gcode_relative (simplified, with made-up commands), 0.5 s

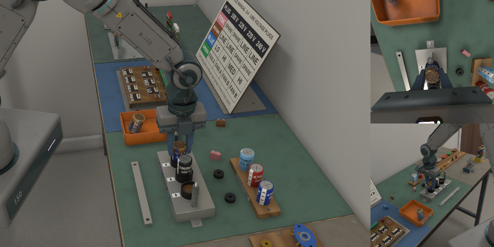R 526 100 927, 0 0 -100, 93 38 0, 34. Base. Camera 620 -697 1592, -8 80 -59, 99 14 4

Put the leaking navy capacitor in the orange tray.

G91 G1 X0.4 Y0.2 Z25.2 A0.0 B0.0 C0.0 S19.6
